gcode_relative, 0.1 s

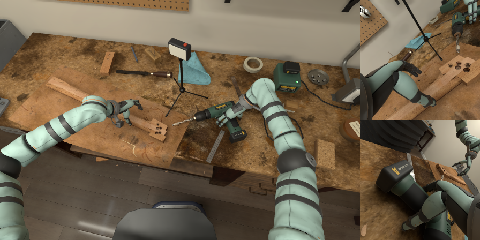R 518 -263 13, 0 -1 -100, -32 95 -1, 81, tips 13 -9 104, 18 87 105, 3 92 105. L 518 146 77, -8 -16 -98, -90 43 0, 68, tips 13 1 105, 18 -79 106, 4 -80 105. Base. Camera 153 -71 750, 45 4 -89, 1 -100 -4

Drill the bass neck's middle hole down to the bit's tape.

T1 G91 G1 X0.0 Y0.0 Z0.0 A0.0 B0.0 C0.0 S55.4
T1 M100 (thumb) 1.3 13.2 0.6
T1 M100 (index) 0.0 -16.6 1.5
T2 G91 G1 X0.0 Y0.0 Z0.0 A0.0 B0.0 C0.0 S68.8
